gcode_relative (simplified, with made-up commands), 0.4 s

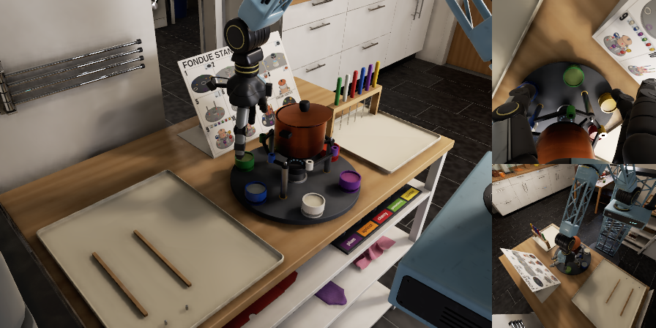R 737 -108 132, 2 -2 -100, 51 -86 3, 143, tips 0 -85 176, 30 120 161, 0 82 179, -30 123 159. Camera 71 637 727, 55 -61 -57, -74 -67 0

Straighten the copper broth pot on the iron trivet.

G91 G1 X-51.8 Y7.4 Z89.0 A-0.5 B0.0 C24.4 S116.3
M100 (thumb) 0.0 8.4 -0.4
M100 (middle) 0.0 -13.4 -0.6
